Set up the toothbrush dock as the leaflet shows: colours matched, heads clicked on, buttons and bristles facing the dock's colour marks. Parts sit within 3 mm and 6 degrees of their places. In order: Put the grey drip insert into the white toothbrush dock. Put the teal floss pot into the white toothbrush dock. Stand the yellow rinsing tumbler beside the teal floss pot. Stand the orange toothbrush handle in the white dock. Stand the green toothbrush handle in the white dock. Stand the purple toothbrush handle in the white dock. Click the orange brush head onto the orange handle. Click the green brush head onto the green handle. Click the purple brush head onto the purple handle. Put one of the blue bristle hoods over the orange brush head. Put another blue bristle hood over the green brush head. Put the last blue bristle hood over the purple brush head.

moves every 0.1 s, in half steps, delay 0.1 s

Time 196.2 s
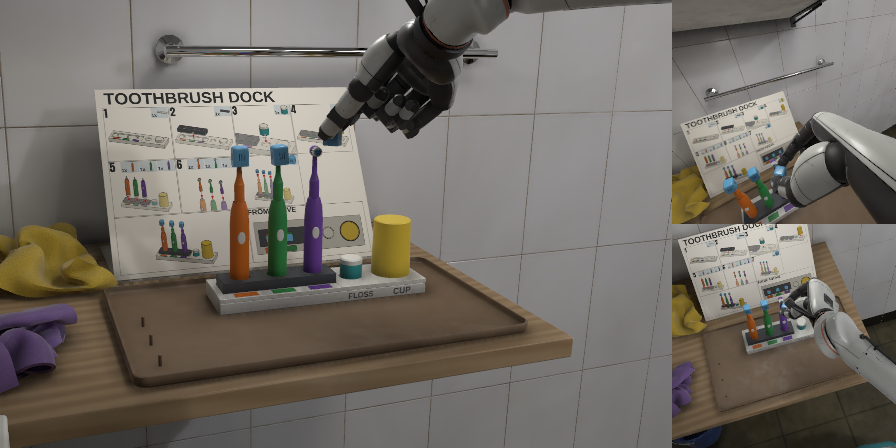C514 R501532503434573519529501596006t522547677i522585678m509562599r486558588l470556580e614490388

R497494522502470501500
R497496522501472503500
R496496521501472503500
R496496521502472501500
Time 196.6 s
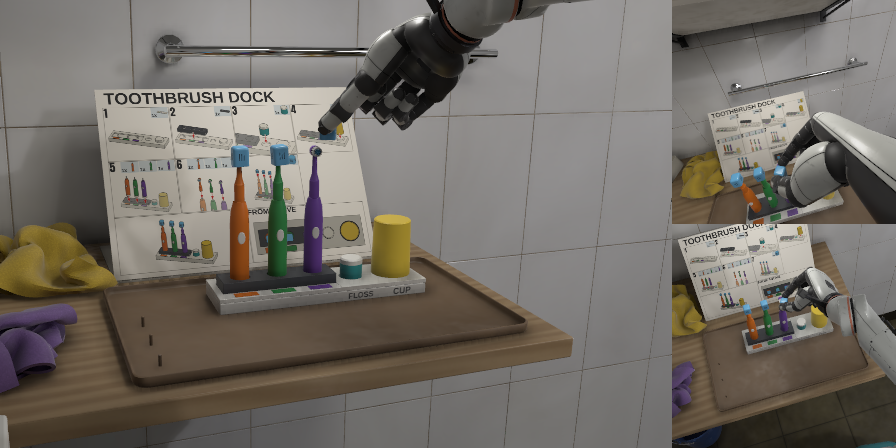C514 R499531506431573504506501600006t522547677i522585678m509562599r486558588l470556580e608489387

R494496523500470500500
R492498526499468502500
R490500529499466502500
R489500527501470503500
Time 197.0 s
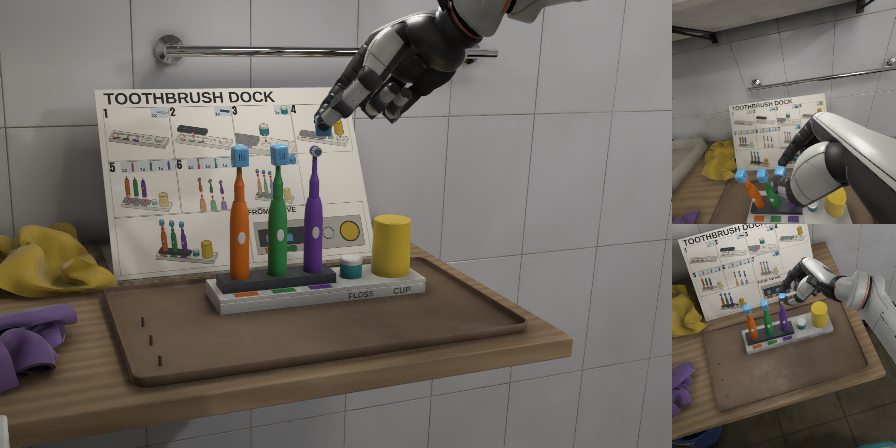C514 R497531511433573485479501598006t522547677i522585678m509562599r486558588l470556580e599487397

R491502525501474503500
R494506520501480503500
R497514512499488502500
R498512503499494502500
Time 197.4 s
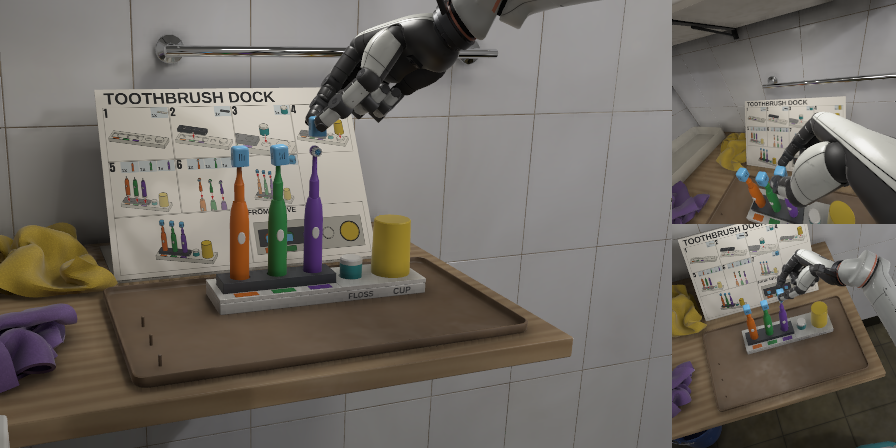C514 R496532515436572475465501593006t522547677i522585678m509562599r486558588l470556580e595487406

hold
hold
hold
R503498499
hold
